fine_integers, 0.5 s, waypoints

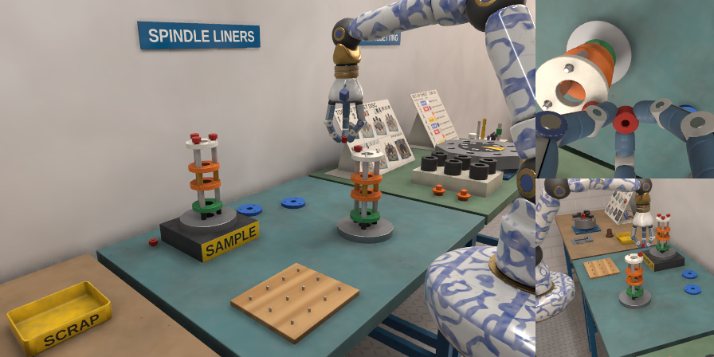R 542 -81 1083, 0 0 -100, 100 7 0, 16, tips 0 -16 146, 15 8 146, -14 8 146. Base. Camera -78 755 1289, 71 -64 -29, -68 -73 -4
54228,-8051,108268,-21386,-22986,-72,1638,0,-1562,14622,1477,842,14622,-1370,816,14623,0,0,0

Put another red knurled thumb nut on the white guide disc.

49760,-8133,110705,-14736,-27754,-49,147,0,-897,14369,608,385,14172,-561,357,14192,1,-6,0
